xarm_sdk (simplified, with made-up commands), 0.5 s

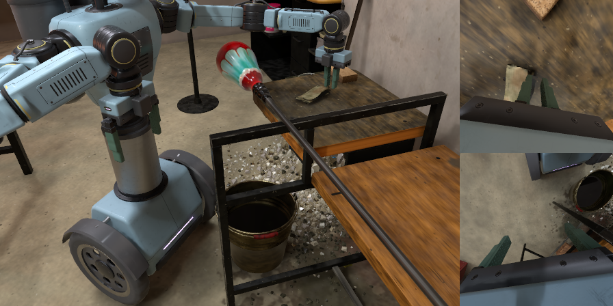R 330 -268 800, 0 0 -100, 0 100 0, 110. L 526 475 660, 1 -1 -100, 96 -27 1, 19. Camera 872 -758 1230, -44 70 -56, 86 50 -6
right.set_servo_cartesian([330.3, -267.7, 799.6, -180.0, 0.0, -180.0])
right.set_gripper_position(850)
left.set_servo_cartesian([526.1, 475.3, 660.3, 179.3, 0.1, 74.4])
left.set_gripper_position(144)

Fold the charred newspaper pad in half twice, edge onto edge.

right.set_servo_cartesian([330.3, -267.7, 799.5, -180.0, 0.0, -180.0])
left.set_servo_cartesian([528.2, 474.6, 643.9, 179.3, 0.1, 74.4])
